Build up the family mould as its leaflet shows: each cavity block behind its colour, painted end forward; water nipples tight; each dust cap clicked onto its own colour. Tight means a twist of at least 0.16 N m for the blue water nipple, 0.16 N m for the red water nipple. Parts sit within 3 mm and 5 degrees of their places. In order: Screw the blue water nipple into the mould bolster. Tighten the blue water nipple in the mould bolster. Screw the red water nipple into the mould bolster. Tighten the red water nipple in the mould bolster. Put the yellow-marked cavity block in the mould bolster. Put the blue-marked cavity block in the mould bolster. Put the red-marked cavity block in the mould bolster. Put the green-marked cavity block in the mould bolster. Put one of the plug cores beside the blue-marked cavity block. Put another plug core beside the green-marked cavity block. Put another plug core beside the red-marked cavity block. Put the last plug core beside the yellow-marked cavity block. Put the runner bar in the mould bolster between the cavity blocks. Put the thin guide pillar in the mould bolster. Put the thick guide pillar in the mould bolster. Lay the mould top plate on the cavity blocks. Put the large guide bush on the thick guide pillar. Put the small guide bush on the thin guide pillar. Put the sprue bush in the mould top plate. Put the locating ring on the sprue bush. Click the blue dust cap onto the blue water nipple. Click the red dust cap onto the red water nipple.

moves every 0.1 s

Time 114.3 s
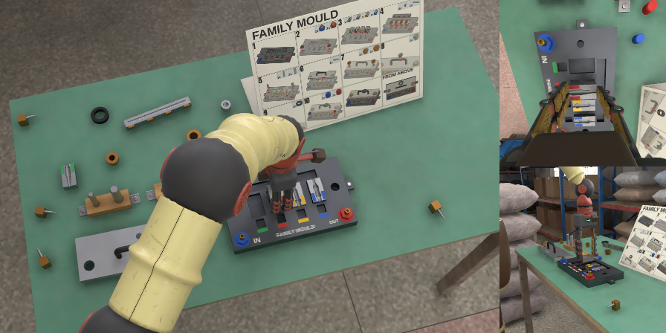C566 R519838384501600500476501597055e488687326

hold
R501503499
R501508499501499501500
R500509499
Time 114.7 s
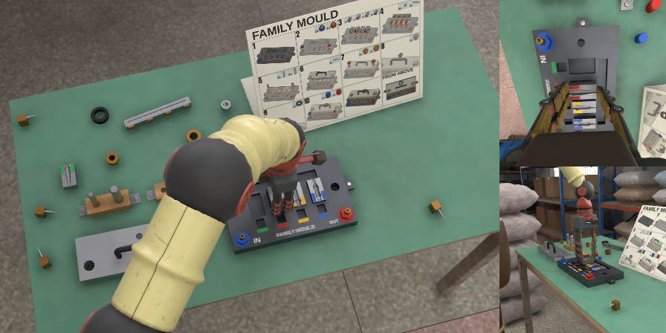C566 R519841384500600500475500597055e489688327

R500507499501500500500
R499507498
R500508498
R501505499
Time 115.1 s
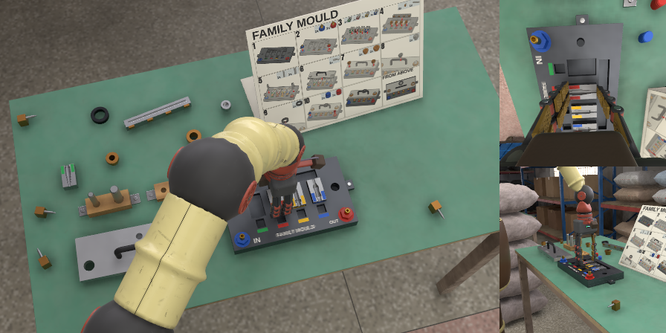C566 R519845384500600501476500597055e490691329

hold
hold
R500500499500500500511
hold
hold
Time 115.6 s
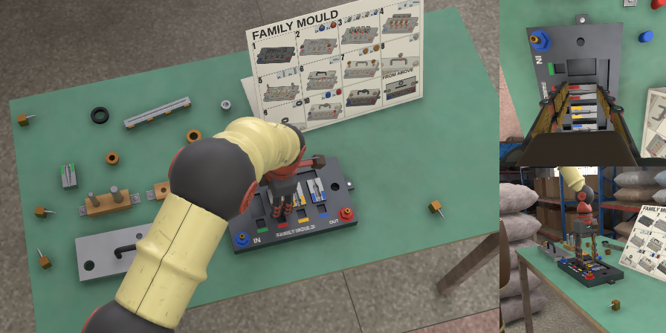C566 R519845384500600500476500597056e490691329

hold
hold
R499497498
hold
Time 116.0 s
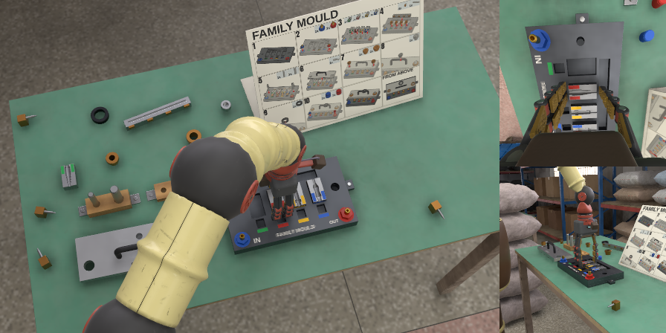C566 R519846384500600500476500597066e490691329

hold
hold
R500487499500500500511
R497474499
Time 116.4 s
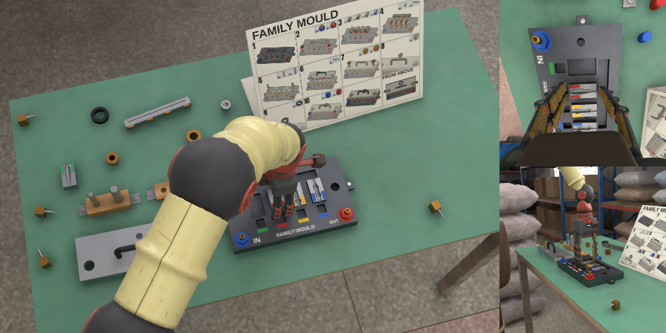C566 R519844384500600500476500597066e490690328

R487461501
R474457501
R459464504
R446478506
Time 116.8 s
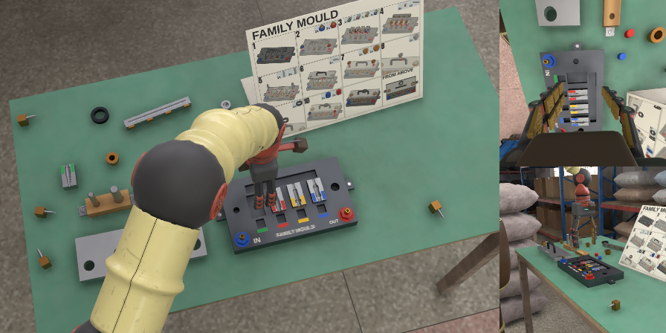C566 R509828385501600501476499597077e481679322

R439491507
R438497507500501501500
R438499507500501501500
R438498506
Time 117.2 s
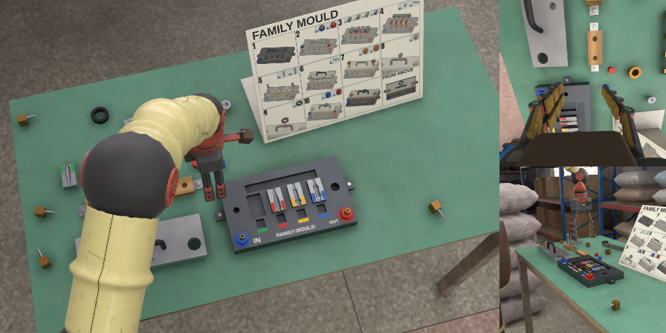C566 R479826390501600501477500597077e467676323

R437498506
R437499507500500501500
R438499507
R438499507
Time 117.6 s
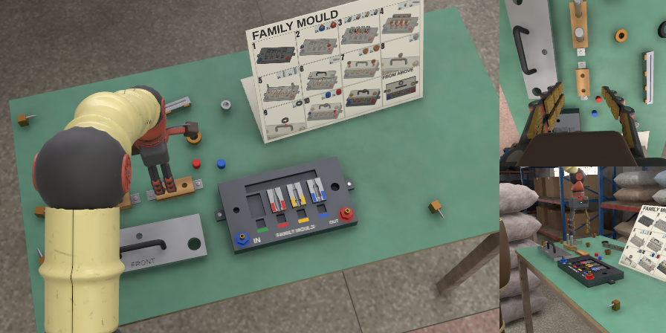C566 R456826393501600500477500597077e453676325

R437499507500501501500
R437499507
R437499507
R437500507500500502500
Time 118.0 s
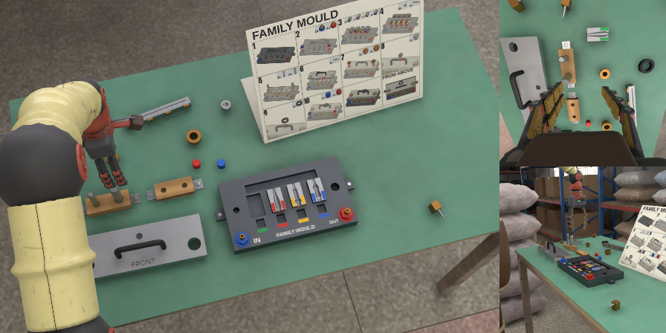C566 R426826397501600500478500598077e440678327

R438503506
R440507507
R448519506
R459530504
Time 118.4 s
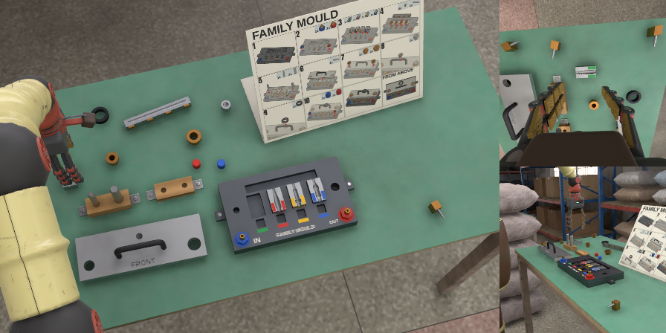C566 R404830401501600500478500598077e427685331

R476532501500501501500
R491524500
R499513499
hold
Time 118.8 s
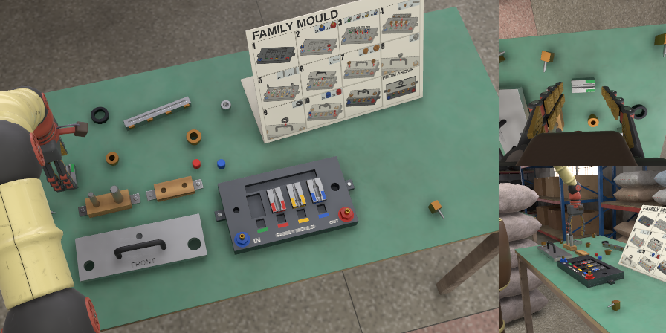C566 R397841401500600500479500598077e422693336

hold
R500507500501499500500
R499516501
R499520500500499500500
